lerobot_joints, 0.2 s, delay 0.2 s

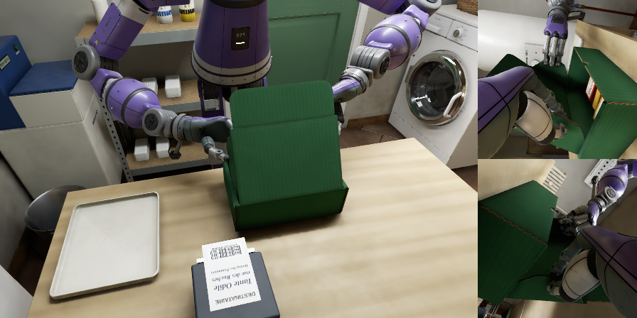R joints 11 48 -28 117 -2 18 -52, 427 -103 127, 97 22 3, -22 97 11, 0, tips 15 33 124, 21 46 124, 4 48 125, -13 51 122. L joints 50 69 -59 129 52 -12 -48, 429 104 133, 74 -24 -63, 11 97 -24, 3, tips 13 -31 124, 21 -47 124, 4 -50 124, -13 -53 123. Torso joints 455. Base. Camera 904 -179 519, -75 14 -64, 21 98 -2
{"right_j1.pos": 10.7, "right_j2.pos": 47.7, "right_j3.pos": -28.5, "right_j4.pos": 117.2, "right_j5.pos": -2.1, "right_j6.pos": 18.4, "right_j7.pos": -51.8, "right_grip.pos": 0, "right_thumb_x.pos": 14.6, "right_thumb_y.pos": 33.0, "right_thumb_z.pos": 123.6, "right_index_x.pos": 20.8, "right_index_y.pos": 46.1, "right_index_z.pos": 123.8, "right_middle_x.pos": 4.0, "right_middle_y.pos": 48.4, "right_middle_z.pos": 124.6, "right_ring_x.pos": -13.3, "right_ring_y.pos": 50.8, "right_ring_z.pos": 122.4, "left_j1.pos": 50.2, "left_j2.pos": 68.9, "left_j3.pos": -58.5, "left_j4.pos": 128.8, "left_j5.pos": 52.1, "left_j6.pos": -11.6, "left_j7.pos": -47.7, "left_grip.pos": 3, "left_thumb_x.pos": 13.4, "left_thumb_y.pos": -31.1, "left_thumb_z.pos": 123.6, "left_index_x.pos": 20.9, "left_index_y.pos": -47.3, "left_index_z.pos": 124.2, "left_middle_x.pos": 3.7, "left_middle_y.pos": -50.5, "left_middle_z.pos": 124.4, "left_ring_x.pos": -13.3, "left_ring_y.pos": -53.2, "left_ring_z.pos": 122.7, "t1.pos": 454.6, "forward.pos": 0.0, "left.pos": 0.0, "turn_left.pos": 0.0}

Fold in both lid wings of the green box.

{"right_j1.pos": 10.9, "right_j2.pos": 47.6, "right_j3.pos": -28.6, "right_j4.pos": 116.9, "right_j5.pos": -2.0, "right_j6.pos": 18.6, "right_j7.pos": -51.6, "right_grip.pos": 0, "right_thumb_x.pos": 18.2, "right_thumb_y.pos": 46.1, "right_thumb_z.pos": 119.6, "right_index_x.pos": 20.6, "right_index_y.pos": 42.0, "right_index_z.pos": 121.9, "right_middle_x.pos": 4.6, "right_middle_y.pos": 45.3, "right_middle_z.pos": 123.0, "right_ring_x.pos": -12.6, "right_ring_y.pos": 46.7, "right_ring_z.pos": 120.9, "left_j1.pos": 43.0, "left_j2.pos": 71.2, "left_j3.pos": -52.3, "left_j4.pos": 133.6, "left_j5.pos": 46.2, "left_j6.pos": -12.6, "left_j7.pos": -42.5, "left_grip.pos": 40, "left_thumb_x.pos": 15.0, "left_thumb_y.pos": -14.0, "left_thumb_z.pos": 123.7, "left_index_x.pos": 20.9, "left_index_y.pos": -69.3, "left_index_z.pos": 125.3, "left_middle_x.pos": 3.7, "left_middle_y.pos": -73.6, "left_middle_z.pos": 125.3, "left_ring_x.pos": -12.4, "left_ring_y.pos": -71.4, "left_ring_z.pos": 121.3, "t1.pos": 454.6, "forward.pos": -0.1, "left.pos": 0.0, "turn_left.pos": 0.0}
